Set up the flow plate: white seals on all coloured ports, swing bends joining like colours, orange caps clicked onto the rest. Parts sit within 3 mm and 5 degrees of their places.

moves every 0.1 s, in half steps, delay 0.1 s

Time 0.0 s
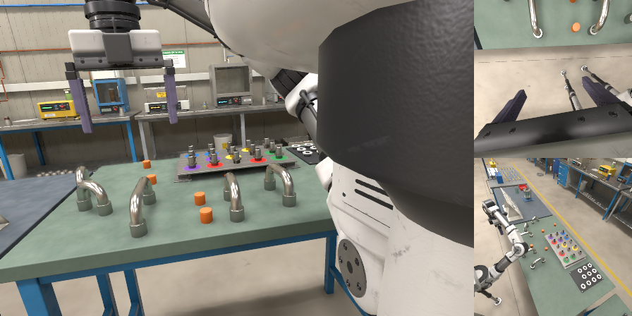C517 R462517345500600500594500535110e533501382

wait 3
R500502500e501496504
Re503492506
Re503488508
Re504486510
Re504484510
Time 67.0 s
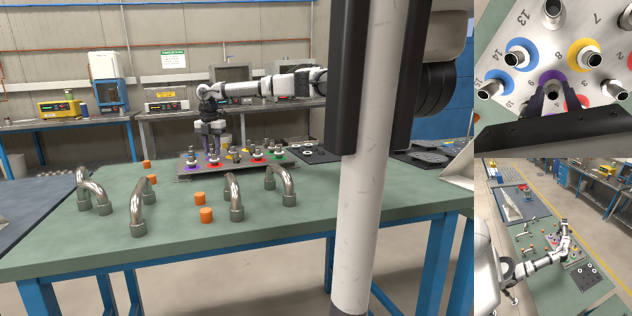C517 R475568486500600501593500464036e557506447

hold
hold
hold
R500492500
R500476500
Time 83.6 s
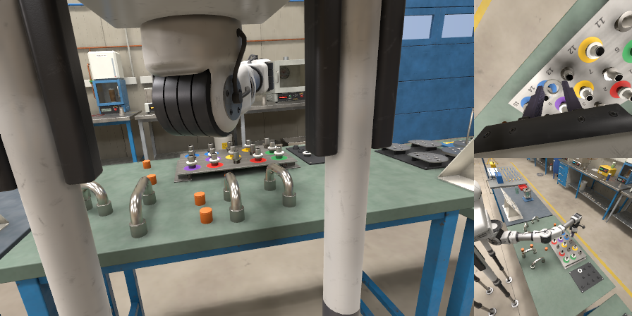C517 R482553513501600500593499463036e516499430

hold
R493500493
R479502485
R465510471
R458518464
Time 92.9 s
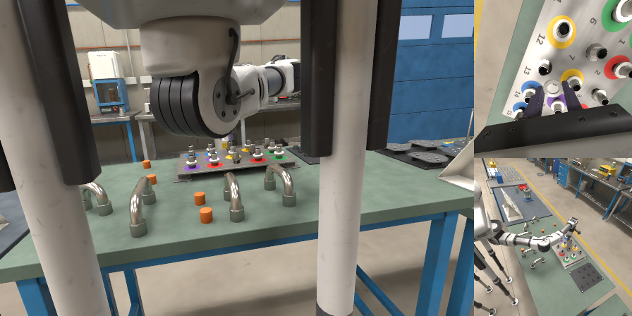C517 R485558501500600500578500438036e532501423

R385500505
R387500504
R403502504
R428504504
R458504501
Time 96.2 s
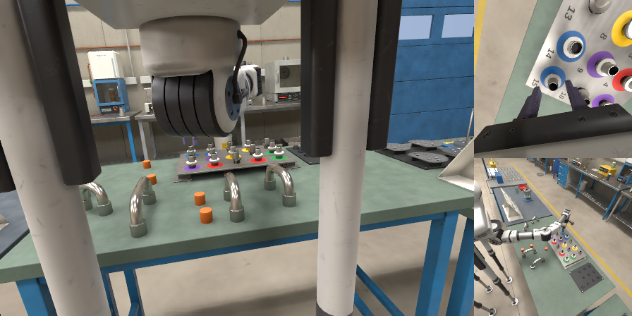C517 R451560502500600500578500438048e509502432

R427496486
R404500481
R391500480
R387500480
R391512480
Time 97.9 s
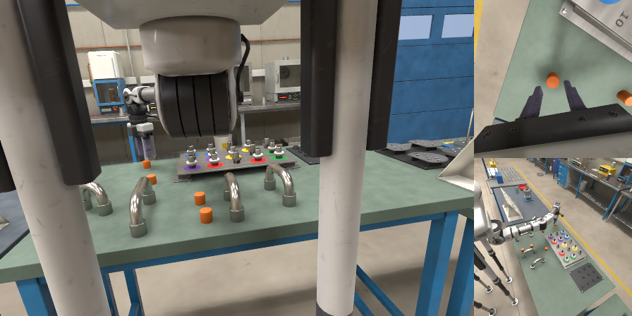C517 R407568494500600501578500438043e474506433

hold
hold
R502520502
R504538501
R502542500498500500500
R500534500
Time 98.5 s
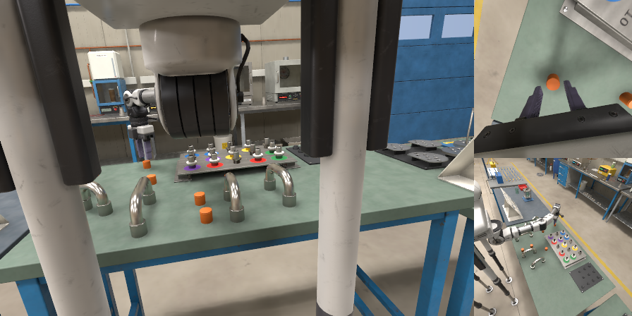C517 R407571494500600501578500438043e474508433

R500522500
R502512500
R500506500
hold
hold
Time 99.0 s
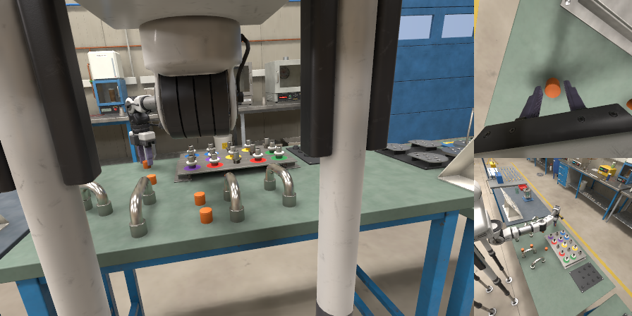C517 R407576494500600500578500438043e473510433

R500500500500500500475
hold
hold
hold
hold
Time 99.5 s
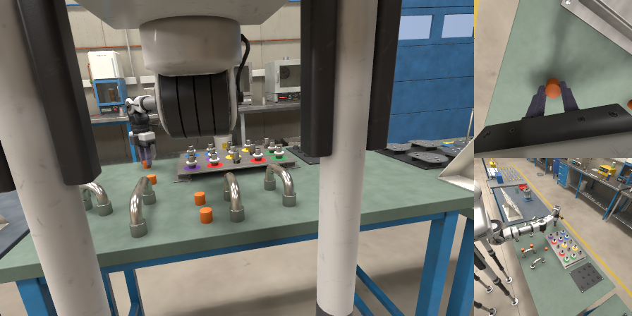C517 R407576494500600500578500438028e473510433

hold
R504496499
R517482495
R535464492
R559444486
R574432480500500500500
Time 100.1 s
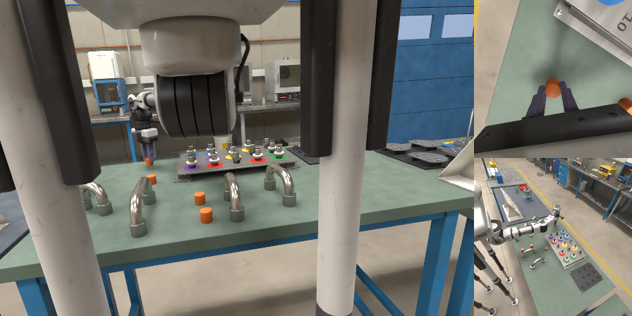C517 R412572493500600500578500438028e478508433

R584428478
R587432477e598468492
R593446476e601480485
R601464471
R607482472
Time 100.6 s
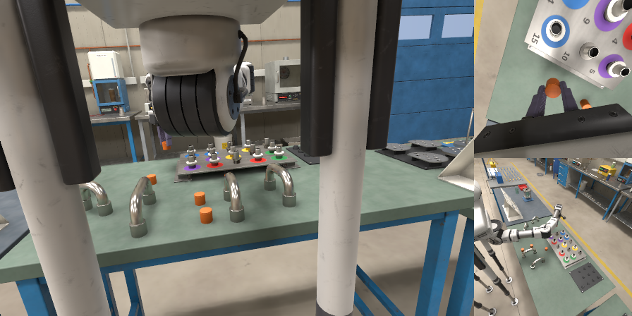C517 R434556487500600501578501438028e504500433

R609494472
R611500472
R611500470
R611500472
R609500472
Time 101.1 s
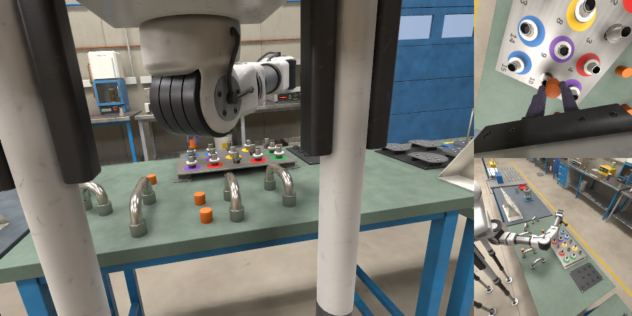C517 R462554479500600500578500438028e530499424

R609500472
R609500470
R607500470
R601500473
R576502481
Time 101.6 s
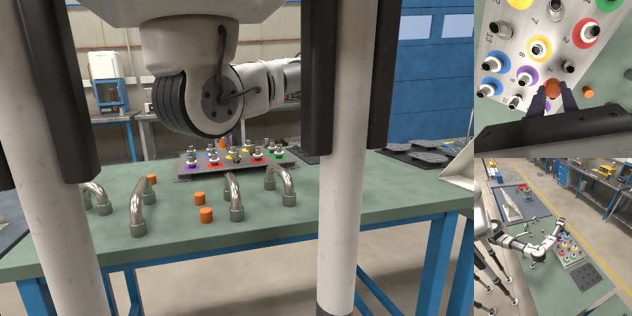C517 R489554472500600500578500438028e551499408

R547504488
R521504494500500498500
hold
R500500500
hold
hold
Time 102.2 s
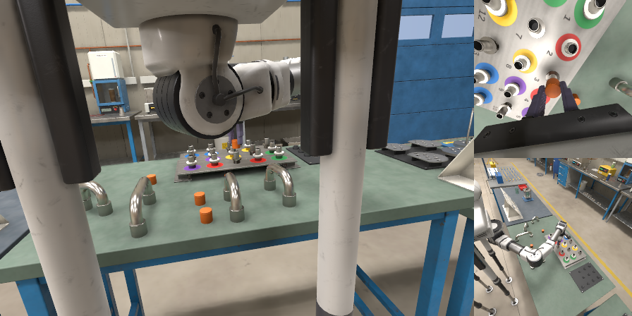C517 R498555470500600500578500438028e558499401

R498508500
R496516499
R496522499
R498522500
R500528500
R500534500
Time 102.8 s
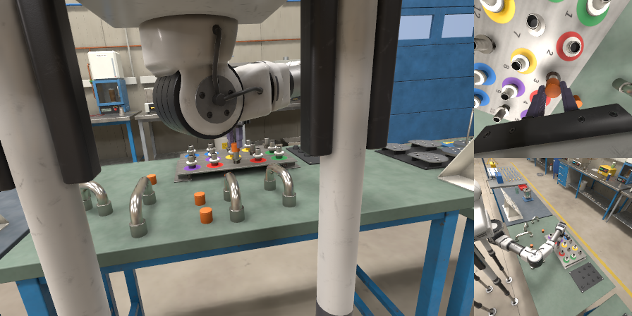C517 R498559470500600500578500438028e558501402

R500534500
R500526500
R500518500
R498516500
hold
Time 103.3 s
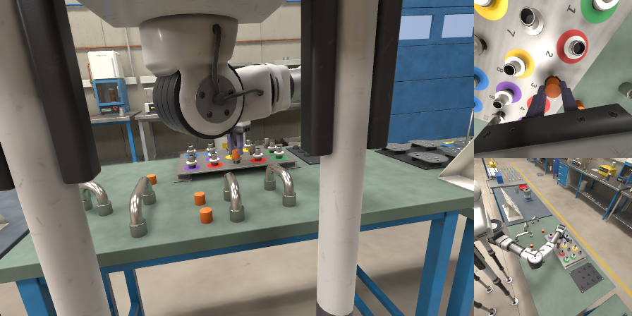C517 R498564470500600500578500438028e558504402

R498514500
R498504500
R498496500
R498494500
hold
R498492500
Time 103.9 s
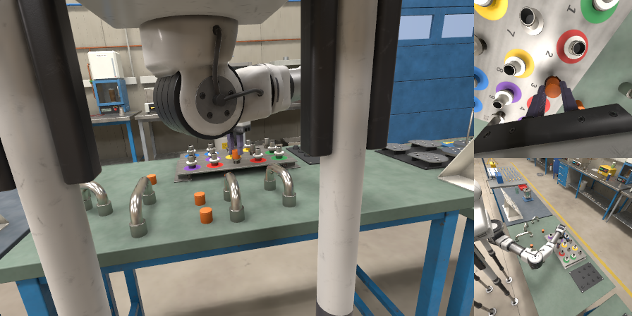C517 R498564470500600500578500438028e558504402

hold
R498492500500500500514
hold
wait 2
R500498500500500500500
R502484500
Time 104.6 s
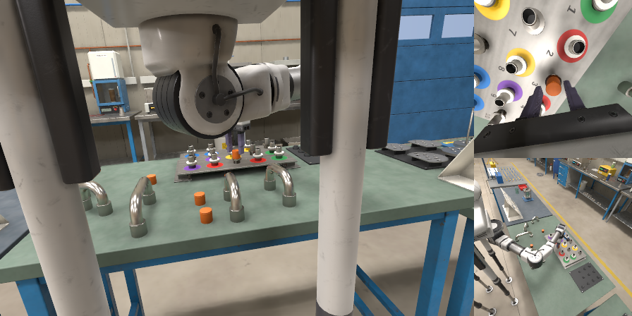C517 R497563470500600500578500438042e558503402

R501464496500502500500
R506448489500510500500e508482489
R509446480500520500500
R514464471500530500500
R517486467500536500500
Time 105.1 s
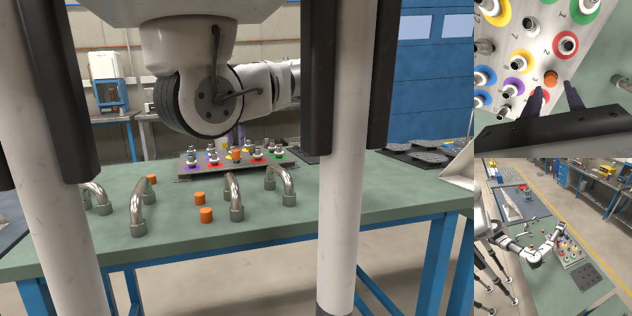C517 R499554468500600500574500432042e559499400

R518498463500540500500
R520500462500540500500
R520500462500540500500
R518500463500540502500
R518500463498540502500
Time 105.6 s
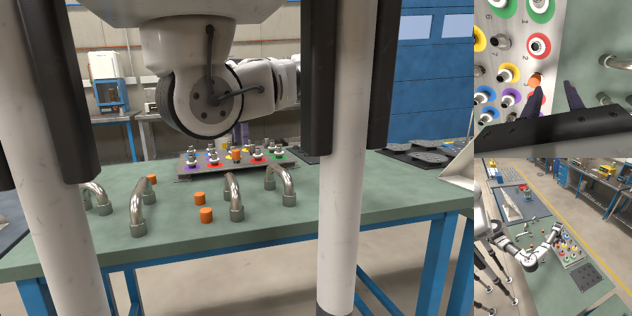C517 R503552458500600501547500412042e565497391

R520500462498540500500
R520502462500538500500
R518502463500538500500
R518500463500540500500
R518498463498540500500
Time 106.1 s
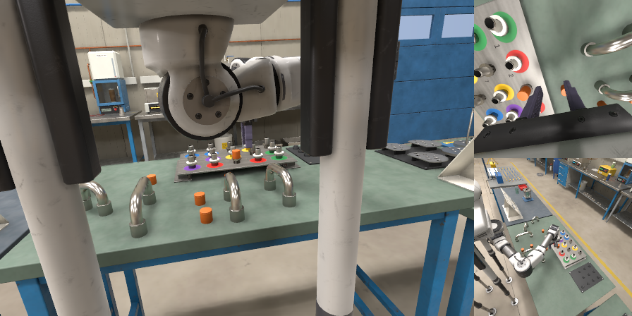C517 R508553449500600501513501401042e570496382

R520500462498540500500
R520500464500540500500
R518500463500538500500
R518500463500538500500
R520502462500540500500
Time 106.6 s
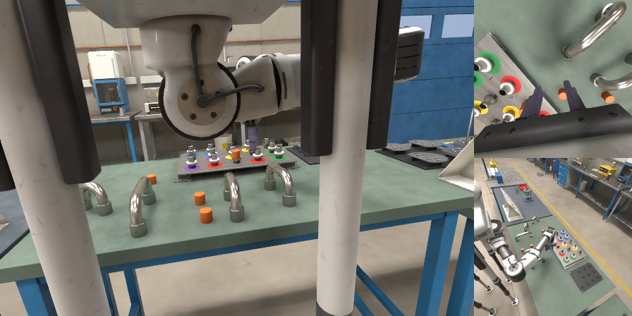C517 R513552439500600500478500403042e574495371

R520500462500540500500
R518500463498540500500
R518500463498540500500
R518500463500538500500
R520500462500538500500
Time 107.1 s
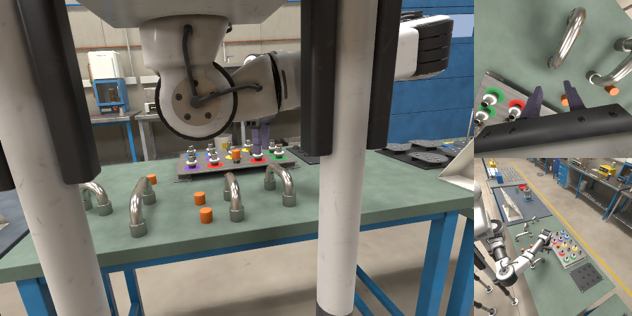C517 R518553430500600500445500417042e576493360

R520500462500540500500
R518500463500540500500e504500453
R518500463500540500500
R518500463500538500500
R520500462498538500500
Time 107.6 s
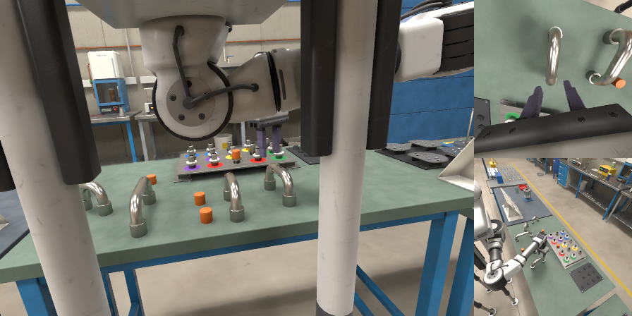C517 R523552420500600501419500441042e578492347

R518500465498536500500
R514500471500530500500
R509500480500520500500
R505500491500510500500
hold
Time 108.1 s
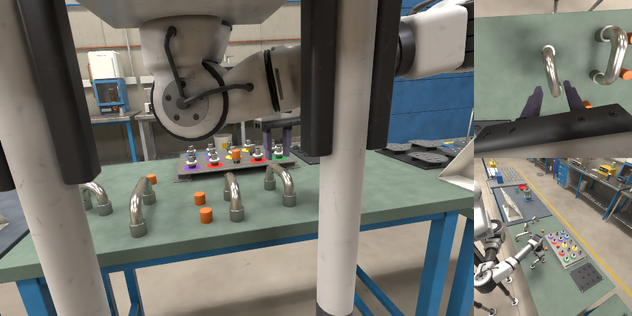C517 R527552412500600500406500466042e577491337

hold
R498520500
R498538500498500500500
R498548500
R500544502
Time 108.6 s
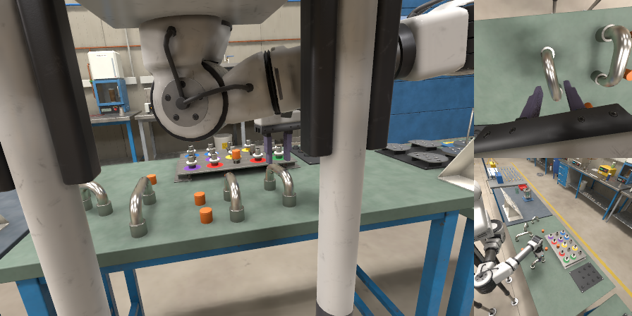C517 R526556412500600500406500467042e578492337

R500534500
R500524500
R500514500
R502510500
hold
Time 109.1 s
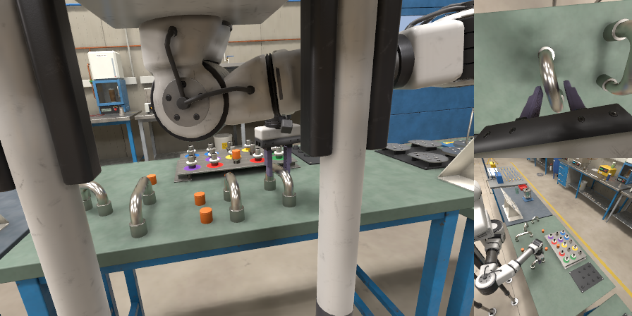C517 R526564412500600499406499467042e578496338

hold
hold
R500500500500500500472
hold
hold
hold
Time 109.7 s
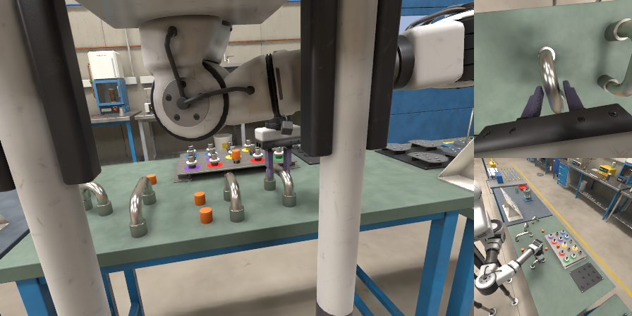C517 R527565412500600499406499467032e578496338

hold
hold
R497490509500502500500
R492474526500508500500
R487452547500514500500
R483434566500518500500
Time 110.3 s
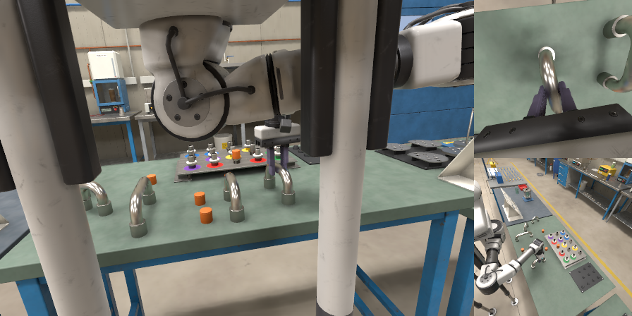C517 R526563414500600499405499469025e578495340

R479426579502522500500
R475426583502524500500
R476436587502526500500
R475452593500528500500e475476593
R472470600500530500500
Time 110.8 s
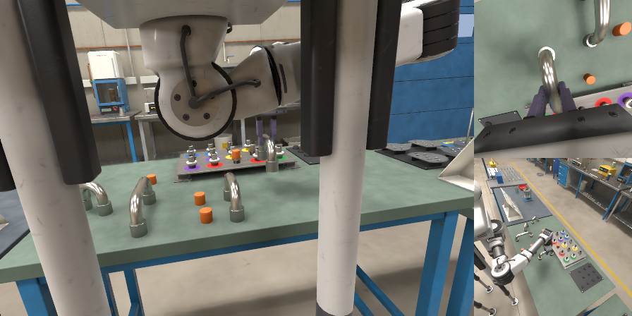C517 R521546433500600499401500489025e575485360

R471486606500532500500
R471496606502532500500
R471498606502532500500
R471498606502532500500
R473498608502532500500
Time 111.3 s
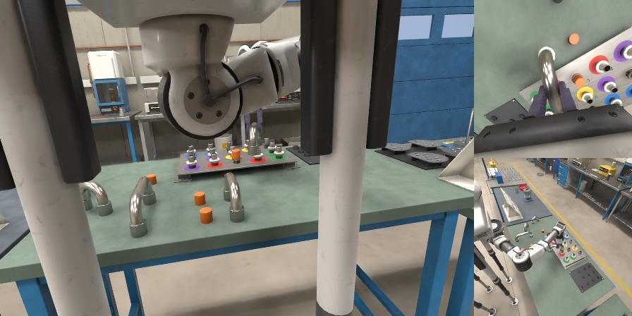C517 R513543460500600499401500517025e565483386

R473498608502532500500
R473498608502532500500
R473498606502532500500
R474498602502532500500
R478500585502526498500
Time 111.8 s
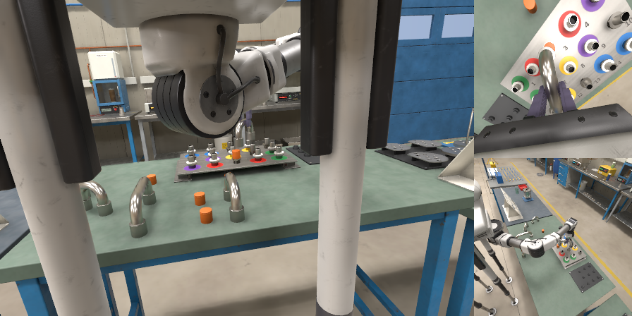C517 R506543488499600499410500544025e549484407

R485502559502518498500
R493502532502510500500
R500498512
R502498502500500500500
hold
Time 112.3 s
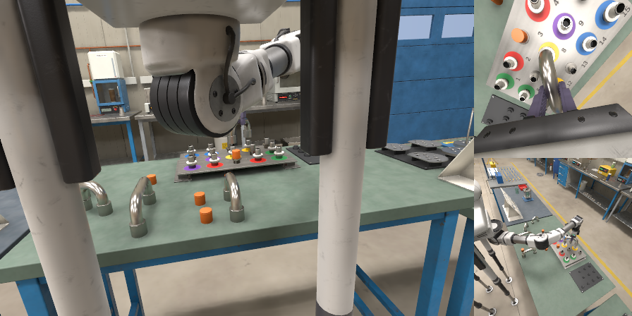C517 R502543501500600500418500557025e537487417

R500498500
hold
R500500500
R500510502500502500500
R500518502
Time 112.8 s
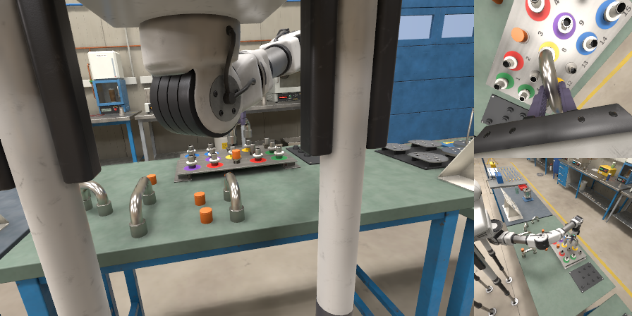C517 R503544501500600500418500557025e537487417

R500520502
R502520500
R502522498
R500522500
R500518500
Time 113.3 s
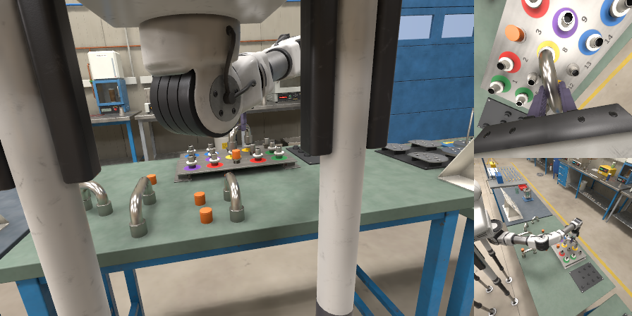C517 R503550501500600499418500557025e537489418

R500512500
hold
hold
R500506500500500498516
hold
hold
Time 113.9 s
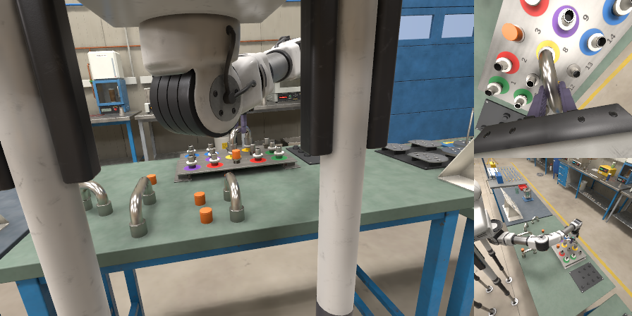C517 R503552502500600499418501557025e537491418

hold
hold
hold
R500490500
R500472500
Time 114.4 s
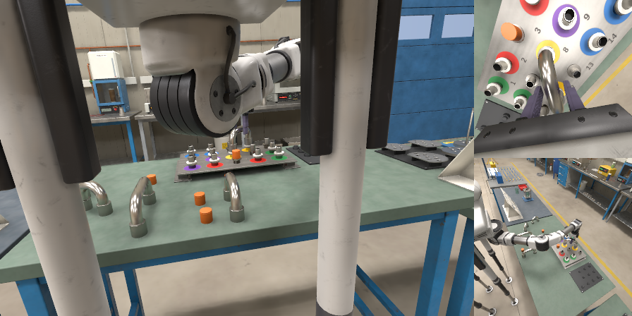C517 R503553502501600499418501557041e537491418

R498456498
R498446498
R485456492500496500500
R463478482500492500500
R436494468500486500500
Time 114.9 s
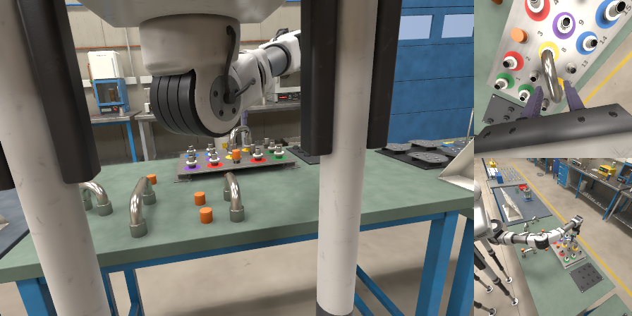C517 R502543501501600499418501557041e536486418

R414498457500480500500
R400500450500476500500
R396500448500476500500
R398500448500476500500e482500511
R396500448500476502500
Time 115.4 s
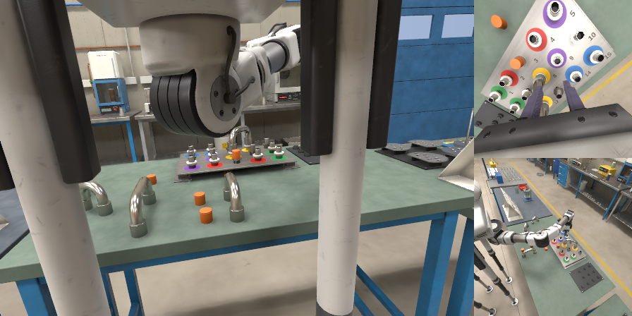C517 R480542490501600500409501542041e535483418

R396500448498476502500
R396500448498476500500
R396500448500476500500
R396500448500476500500
R396500448500476500500
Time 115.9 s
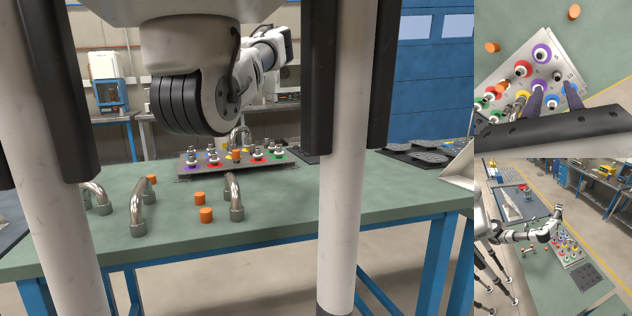C517 R454542477501600500402501521041e526483422

R396500448498476500500
R396500448498476502500
R398500446500476502500
R398500446500476500500
R396500448500476500500
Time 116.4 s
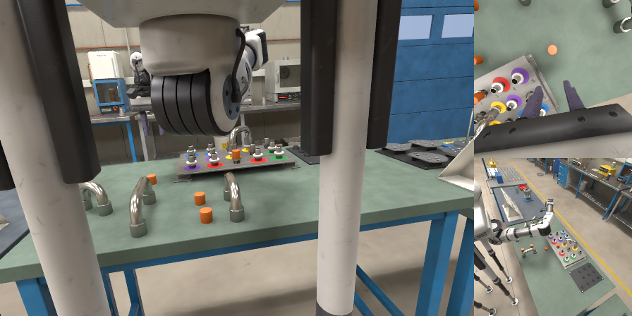C517 R427542463500600500400500500041e511482428

R396500448500476500500
R396500448500476500500
R398500448500476500500
R396500448498476502500
R400512450500478502500
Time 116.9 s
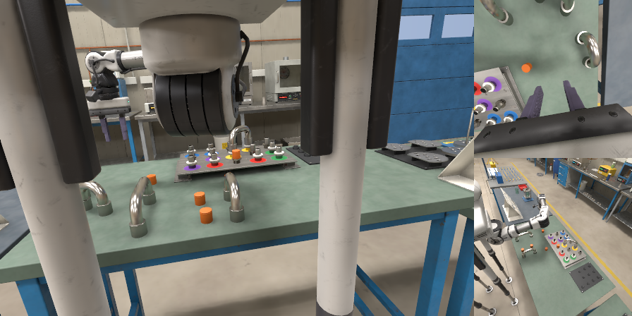C517 R401542449501600500402501479041e489482431

R405532451500478502500
R420546458500482500500
R440550469500486500500
R465538482500492500500
R485518492
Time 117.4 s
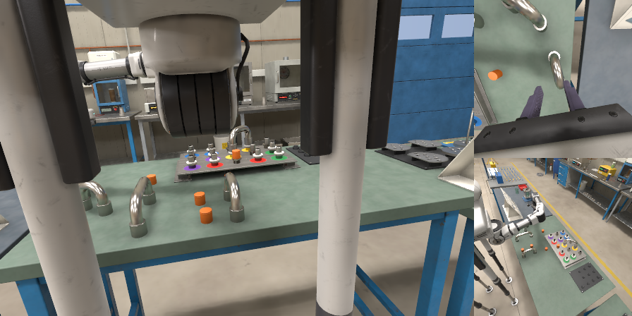C517 R379550438501600500408501462041e469487430

hold
hold
hold
R500518500500500502500
R500538500
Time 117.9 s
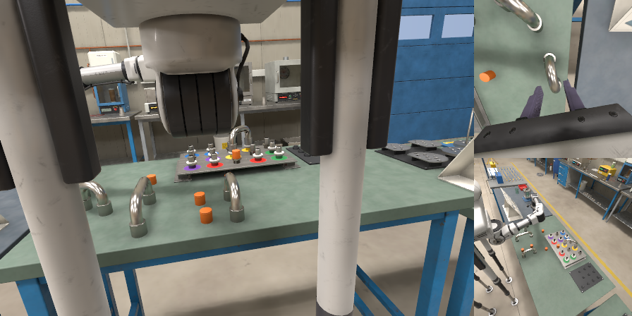C517 R377552437501600500408501460041e467489430

R500550500
R500546500
R500534500
R500524500
R500516500
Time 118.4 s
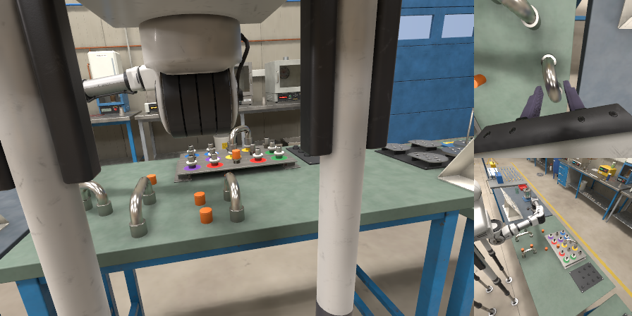C517 R377562437500600500408500460041e467494430

R500510500
hold
hold
R500500500500500500473
hold
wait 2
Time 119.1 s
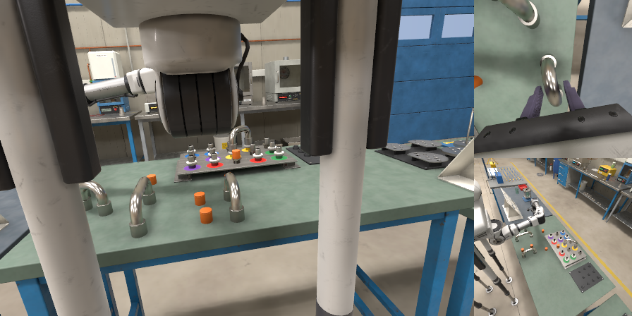C517 R377565437500600500408500460041e467495431

hold
hold
R502496502500498500500
R514480512500494500500
R530460523500486500500e529488505
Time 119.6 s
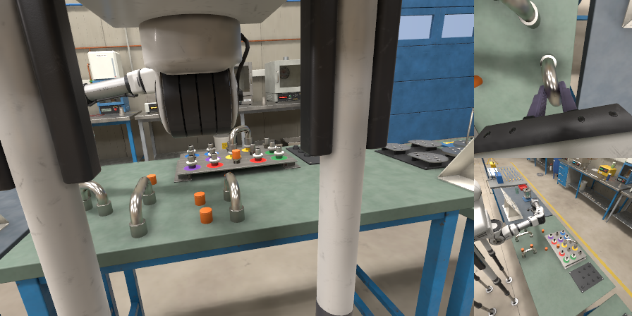C517 R377565437500600500409500459025e467495431

R549438539502478500500
R563424548500472500500
R570420555500468500500
R574426557500466500500
R579448562500464500500
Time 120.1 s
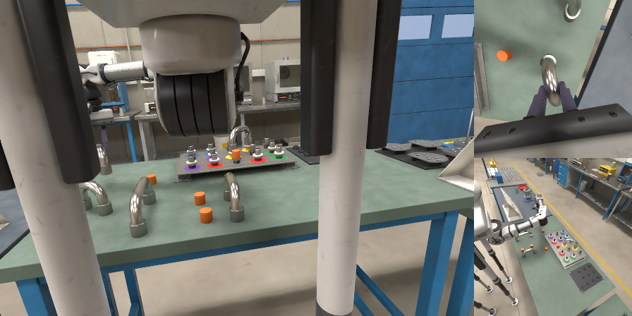C517 R391548449500600500420500440025e479489432

R584468565500462500500
R588488568500462500500
R591496570500460500500
R591498570500460500500
R589496570500460500500
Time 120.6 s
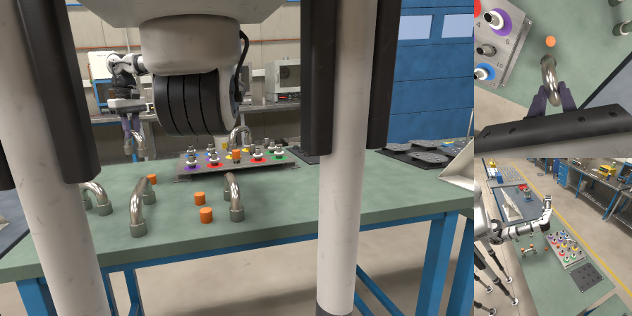C517 R413543466500600500445500416025e496487432

R588498568502460500500
R590498568502460500500
R590498568500460500500
R589496570500460500500
R589498570500460500500
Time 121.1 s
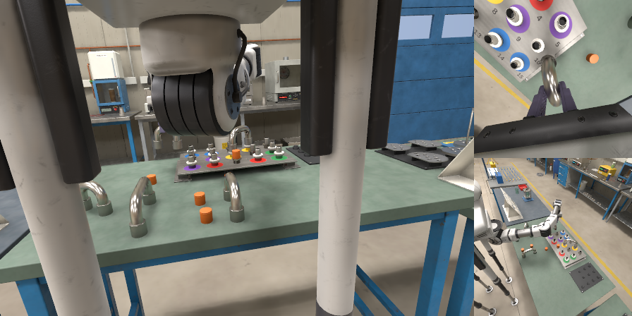C517 R436543484500600499478499402025e508490430

R590498568502460498500
R588498567502460498500
R581498564500462500500
R561498549500472500500
R539500530500482500500
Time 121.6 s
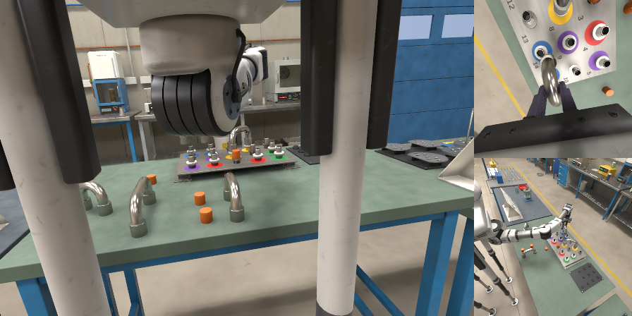C517 R458543501500600499512499401025e513492429

R516500513502490500500
hold
R500498500
hold
hold
R498504498
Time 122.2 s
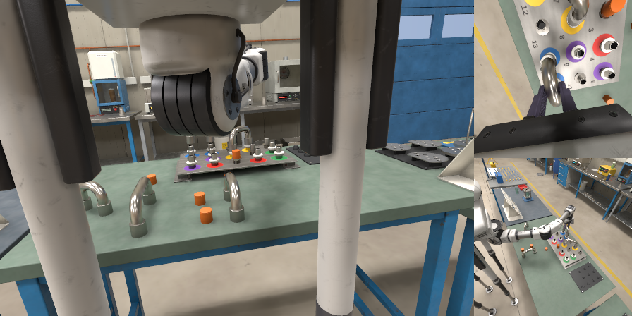C517 R462543504500600500518500402025e513492430

R498512498
R500518498498502500500
R500518500
R500520500500500500500
R500522500
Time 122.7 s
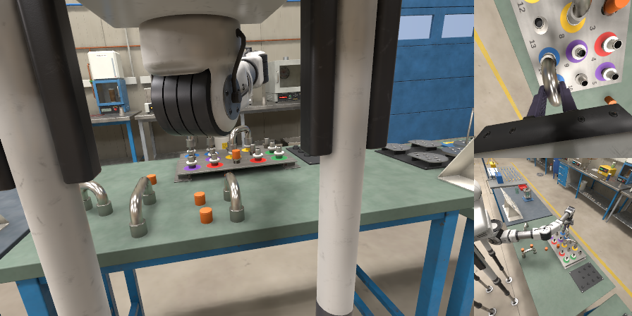C517 R461548504500600499517499401025e513494430

R500522500
R500516500
R500508500
hold
hold
